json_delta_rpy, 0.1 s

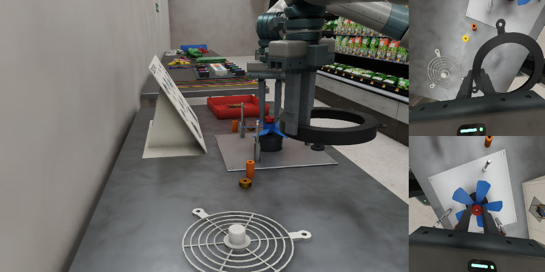R 571 -10 921, 0 0 -100, 100 -8 0, 30. L 483 304 991, 1 1 -100, -65 -76 -1, 23. Camera 469 959 1189, 29 -90 -32, -96 -29 -3

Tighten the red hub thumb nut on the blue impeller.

{"right": {"rotation": {"roll": 0.2, "pitch": -0.1, "yaw": -0.1}, "grip": 0.33}, "left": {"position": {"x": 0.0, "y": 0.1, "z": 0.0}, "grip": 0.00}}
